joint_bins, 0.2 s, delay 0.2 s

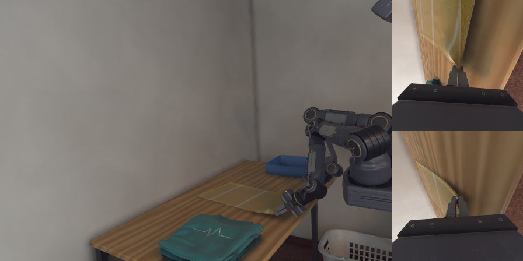R joints 8 81 6 125 1 -77 66, 431 -87 792, 77 17 -61, -62 0 -78, 5. L joints -42 104 -46 128 9 -73 -42, 431 194 794, 78 0 -62, -62 1 -78, 3. Torso joints 593. Base. Camera -124 1455 1404, 61 -78 -15, -79 -61 -8

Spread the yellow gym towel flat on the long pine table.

128 128 128 128 128 128 128 17 129 129 128 128 129 126 129 2 128 128 128 128
